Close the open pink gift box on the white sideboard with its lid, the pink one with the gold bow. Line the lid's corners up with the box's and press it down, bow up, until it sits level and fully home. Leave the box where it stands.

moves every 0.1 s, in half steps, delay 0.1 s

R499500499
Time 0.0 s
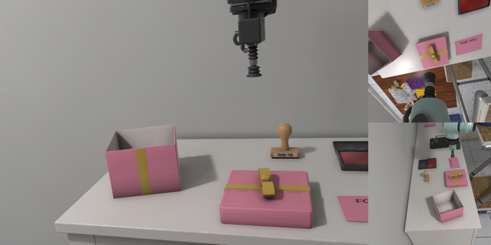C516 R524521397500600500597500474040e563410338

R499504499500496500500
R501510499500488500500
R508520500500480500500
R514532500500472500500
R516540498500468500500
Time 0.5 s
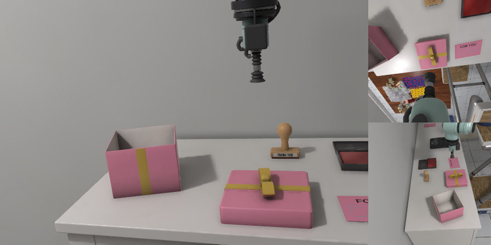C516 R525524397500600500599500486040e563410340

R518542498501466499500
R518542498501466499500
R517542500500466500500
R517544500500466500500
R517544500500466500500
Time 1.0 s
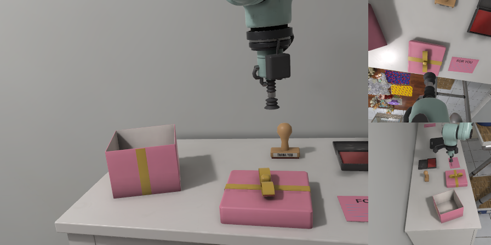C516 R531536397500600500598500519040e564414346

R516544498500466500500
R514544500500468500500
R511544500500468500500
R511546500500468500500
R510542498500466500500
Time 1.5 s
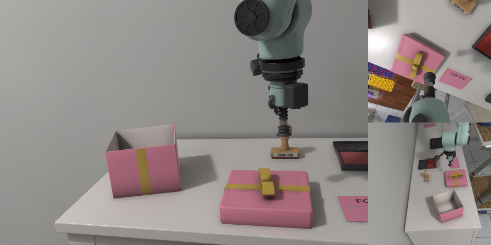C516 R535549398500600500587500549040e564420353

R506538497500466500500
R501530499501472499500
R500518500503478500500
R499508499500486500500
R499504499
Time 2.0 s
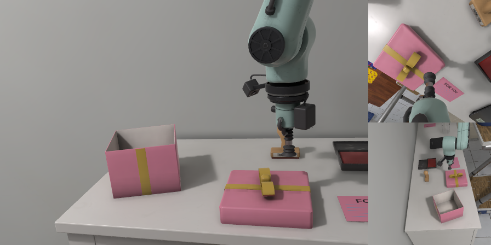C516 R537557398500600500571500570040e564426358

hold
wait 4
R496500499
hold
R497500497
hold
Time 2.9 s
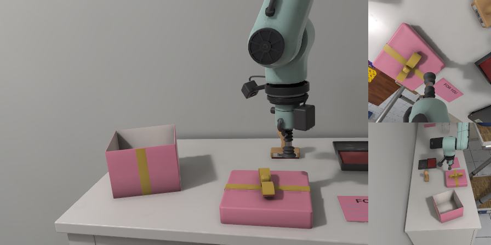C516 R537557397500600500571500571040e564426358

hold
R497518500
R497536500501500501460
R499544499
R497544497
R497534500
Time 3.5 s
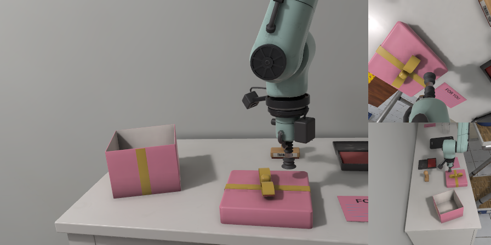C516 R537563397500600500570500571040e561431360

R499520499
R499510499
hold
hold
R497494497
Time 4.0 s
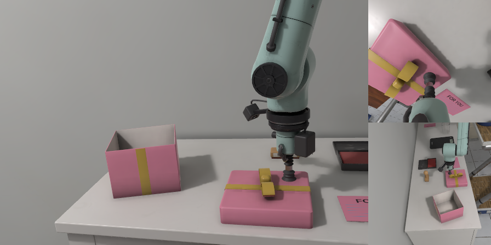C516 R537568398500600500571500571000e559435361

R497480497
R499454499
R499434499500502500500
R496424499500508500500
R490424499500516500500
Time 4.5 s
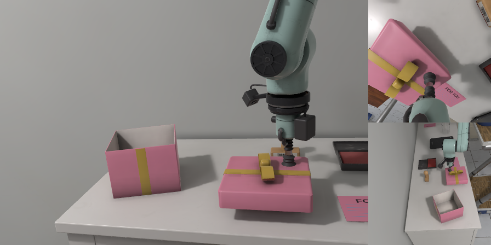C516 R537559397499600501571500570000e563427358

R482428499499526501500
R472432503499532501500
R461444509500536503500
R449456515500536503500
R442470519500536503500
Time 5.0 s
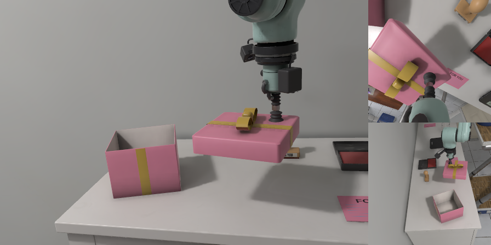C516 R531540398498600501587501550000e566417351

R437482522500536503500
R432492524501536504500
R430498524503536503500
R428500522501536501500
R428502522500534503500
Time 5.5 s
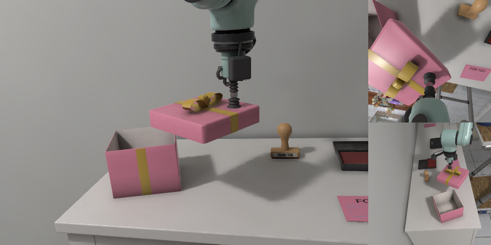C516 R514535405496600502598504517000e558422349

R428502525501534504500
R427502524501536504500
R424506524501536504500
R427508524501536504500
R437514516501536504500
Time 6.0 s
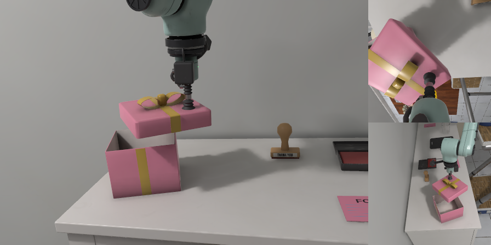C516 R494536412494600504598507482000e546435349

R449518509500534503500
R466520501501528501500
R483516497501520501500
R491508497501510501500
hold
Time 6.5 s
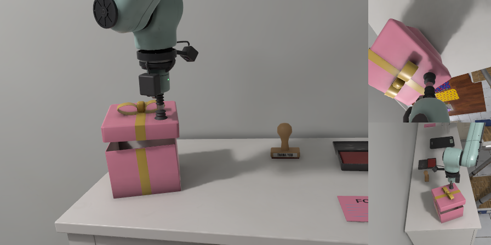C516 R482540414493600507589509455000e539446348

R499502499
hold
R499500499
hold
R499502499
R497508497
R497512497
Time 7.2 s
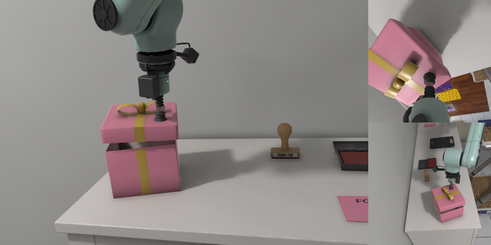C516 R482540414493599507588510454000e538446348

R496512499
R497512500
R499512499
R499510499
R494508500
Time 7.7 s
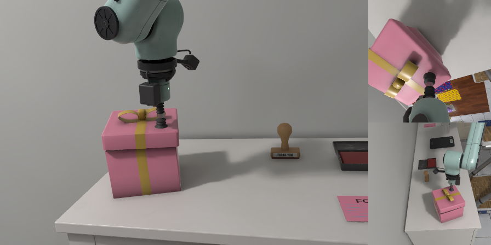C516 R482544414493599507588509454000e538448348

R490504504
R492504506499502499500
R494508503497502497500
R497510500496500496500
R499510499494500494500
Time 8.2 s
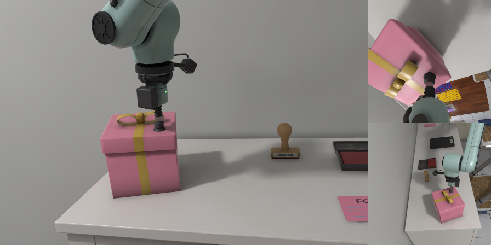C516 R481545415495600506588507453000e537451350

R497508500494500494500
R496508499494500494500
R496510499497500494500
R497510500499500496500
R499512499
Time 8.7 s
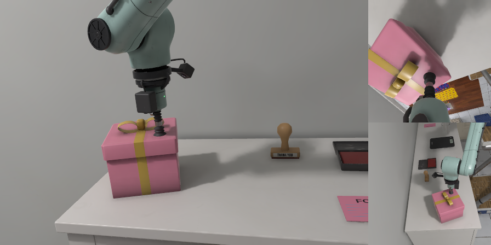C516 R481548416500600501588501453000e536457351

R499512499499500499500
R497512497
R496512499
R496510499
R499514499
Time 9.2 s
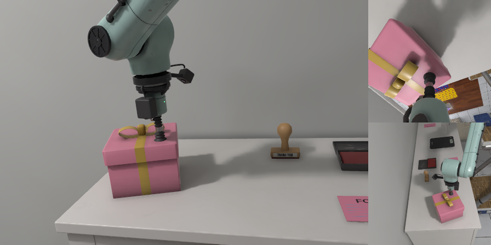C516 R481551416500600500588500453000e536460352

R499516499
R499520499
R499524499
R497500500
R499496499
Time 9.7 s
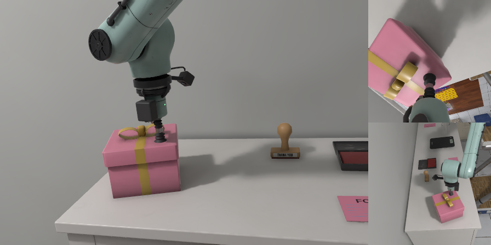C516 R481552416500600500588500453000e536461352

hold
hold
hold
hold
R499500499500500500530
hold
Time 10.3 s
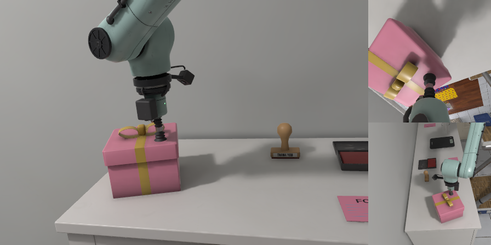C516 R481551416500600500588500453000e536460352

hold
hold
hold
hold
hold
R497498497
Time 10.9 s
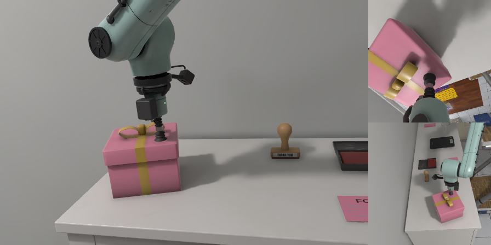C516 R481551416500600500588500453040e536460352

R497492497
R497482500
R499464499
R501440496
R510422487
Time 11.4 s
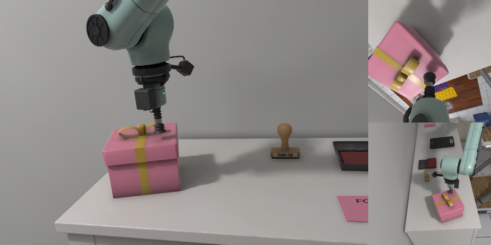C516 R481545415500600500588500453040e536457351

R526422473
R538432461
R542448457
R539464460
R528476471
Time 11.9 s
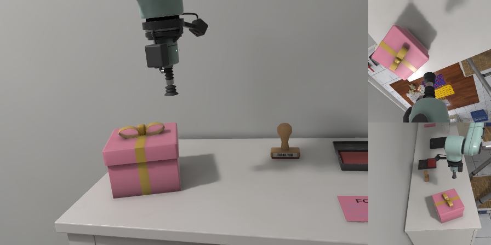C516 R490526407500600500588500453040e543434344

R514486483
R506496491
hold
hold
hold
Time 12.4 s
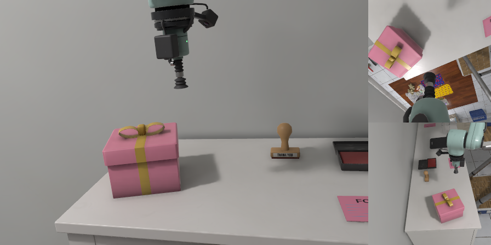C516 R494524404500600500588500453040e546427341

hold
hold
hold
hold
hold
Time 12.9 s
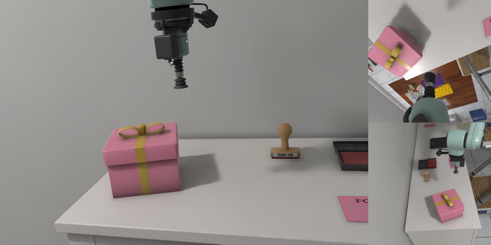C516 R494524404500600500588500453040e546428341

hold
hold
hold
hold
hold
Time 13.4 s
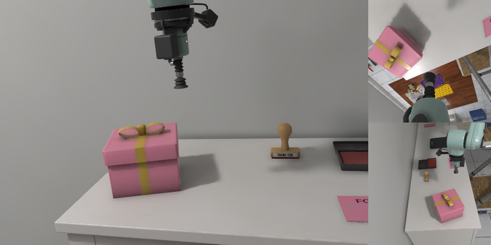C516 R494524404500600500588500453040e546428341

done
